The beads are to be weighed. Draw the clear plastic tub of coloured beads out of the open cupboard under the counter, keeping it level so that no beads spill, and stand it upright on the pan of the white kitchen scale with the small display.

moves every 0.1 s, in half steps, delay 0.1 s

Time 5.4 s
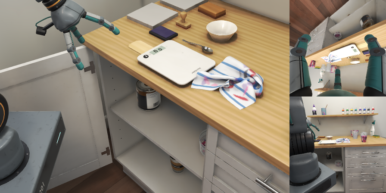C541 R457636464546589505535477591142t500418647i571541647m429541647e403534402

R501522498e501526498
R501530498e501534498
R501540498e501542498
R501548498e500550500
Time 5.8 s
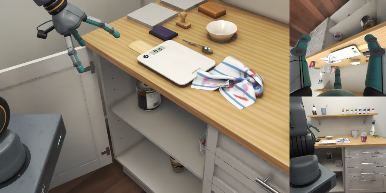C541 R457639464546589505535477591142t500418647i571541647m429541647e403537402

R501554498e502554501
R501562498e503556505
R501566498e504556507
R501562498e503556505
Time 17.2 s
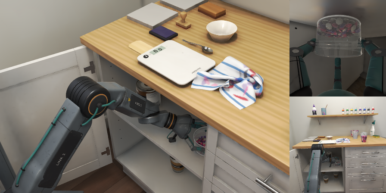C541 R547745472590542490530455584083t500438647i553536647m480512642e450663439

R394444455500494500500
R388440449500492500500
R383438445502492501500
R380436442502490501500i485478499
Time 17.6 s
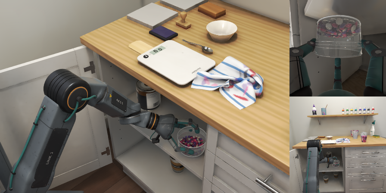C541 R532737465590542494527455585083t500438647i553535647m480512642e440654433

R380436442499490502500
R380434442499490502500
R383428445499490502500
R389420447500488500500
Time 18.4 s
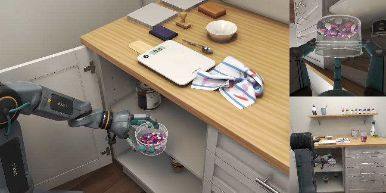C541 R496711449590542506516455588084t500438647i555535646m480512642e405634401

R456362478499486502500
R471356485500486500500
R484354491500486500500
R493352496502486501500
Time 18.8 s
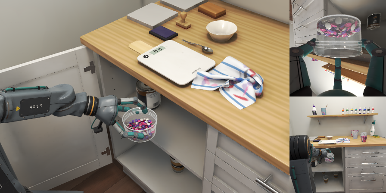C541 R489689445590543512509455589084t500438647i555535646m480512642e390634381

R498350499502486501500
R500350500501486498500
R507352504501486498500
R515356513501486498500
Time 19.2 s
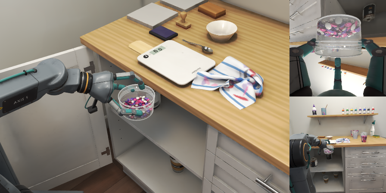C541 R488665445588543519503454589084t500438647i555535646m480512642e383636373

R532368531500486500500
R553388552498486499500
R574418573499488498500
R590452588501490498500
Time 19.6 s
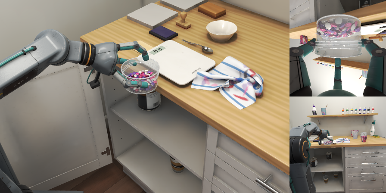C541 R494644451586543526496455589084t500438647i555535646m480512642e385635378

R598480597501490498500
R601500600501490498500
R596512596501492498500
R588520588501494498500
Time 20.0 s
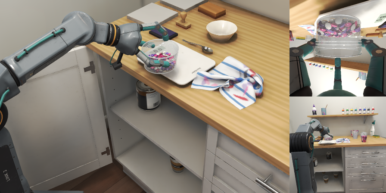C541 R510641468585543531491455589084t500438647i555535646m480512642e400633393

R575524575
R561530560
R545532545501498498500
R531530530
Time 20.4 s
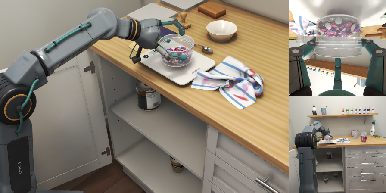C541 R523646481584543532489455589084t500438647i555535646m480512642e414636407

R519524518
hold
hold
hold
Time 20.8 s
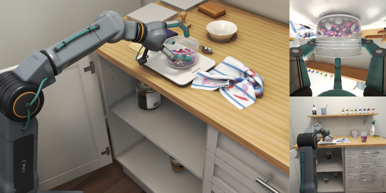C541 R525650484584543533489455589084t500438647i555535646m480512642e416637409

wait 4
R499496496
hold
hold
R501498498
hold
hold
R501500498
R499504498
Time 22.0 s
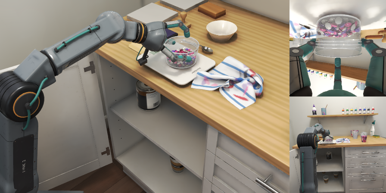C541 R525650484584543533488455589084t500438647i555535646m480512642e417637409

R499510498
R499512498
R499514498
R501514498
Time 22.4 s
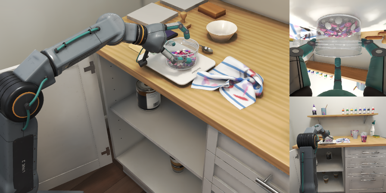C541 R525651484584542533488455589084t500438647i555535646m480512642e416636409

R501496498
hold
hold
hold
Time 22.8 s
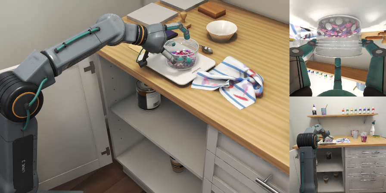C541 R525651484584543533488455589084t500439646i555535646m480512642e416637409

hold
hold
Rt500511500i487489501
R498498499t500503500i497497501
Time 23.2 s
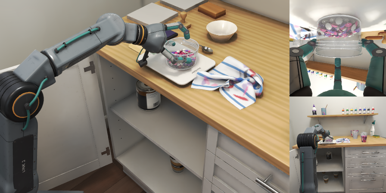C541 R525651484584543533488455589084t500439646i555535646m480512642e416637409

Rt500498500i501501500m499501500
Rt500496500i504501500m497502500
Rt500494500i506501500m491505501
Rt500484499i516506500m468518504
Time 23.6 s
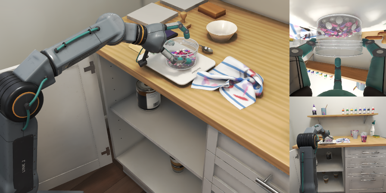C541 R525651484584543533488455589090t500435646i558538646m479513642e416636409

R501500498t500487500i515505500m462521504
Rt500495500i508502500m468518502
Rt500504500i497497500m482510499
Rt500505500i492495500
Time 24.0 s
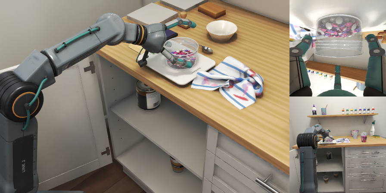C541 R525651484584543533488455589135t500423646i572542646m443533647e416636409

R497498497t500496500i499499500m491505500
R486496492502500501500t500494501i503501500m490506500
R469494486t500492500
R450488479t500496500i502501500
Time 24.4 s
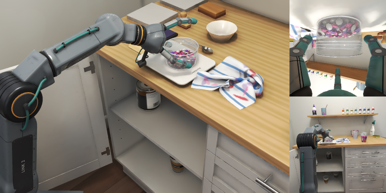C541 R523651483584543533488455588142t500420647i571541646m430540646e415636408

R431482473
R414474466499500504500
R401468461497500510500
R400460459493500517500
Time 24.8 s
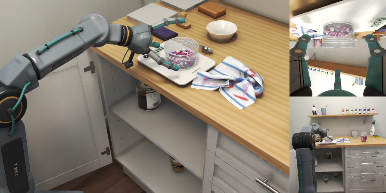C541 R510647478584544533489454588142t500418646i571541646m429541646e406634400

R403458460492500520500
R418460467492500519500
R435466474495500515500
R459478483
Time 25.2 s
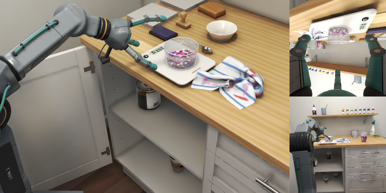C541 R497642473580552531493457590142t500418646i571541646m429541646e401633395

R481490492
hold
hold
hold
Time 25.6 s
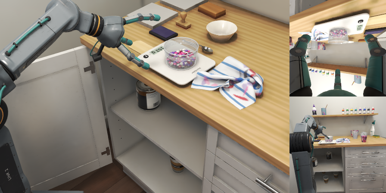C541 R493640471578555531494457590142t500418646i571541646m429541646e400633393

hold
hold
hold
hold
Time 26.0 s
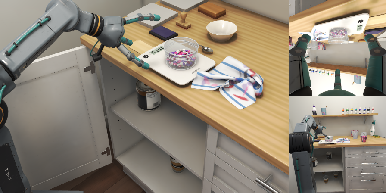C541 R493640471578555531494458590142t500418646i571541646m429541646e400633393

hold
hold
hold
hold
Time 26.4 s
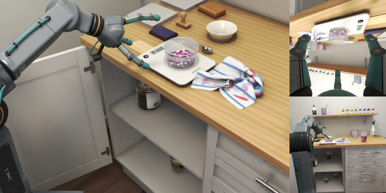C541 R494640471578555531494458590142t500418646i571541646m429541646e400633393

done
